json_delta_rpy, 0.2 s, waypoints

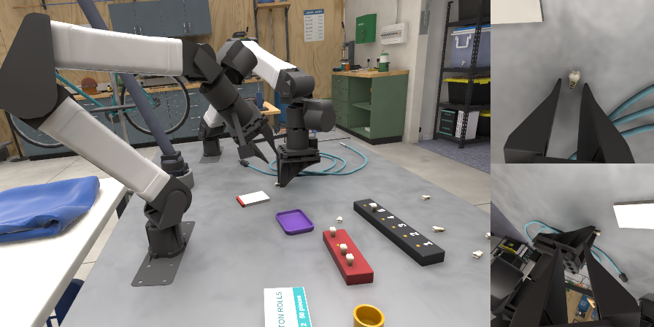R 268 -165 128, 45 44 -78, -84 -7 -53, 24. L 295 -38 13, -3 -1 -100, -12 99 -1, 24. Camera 257 -786 326, -7 94 -32, 100 4 -9

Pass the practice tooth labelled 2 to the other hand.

{"right": {"position": {"x": 0.0, "y": 0.1, "z": 0.1}, "rotation": {"roll": 0.0, "pitch": -0.1, "yaw": -0.1}}, "left": {"grip": 0.08}}
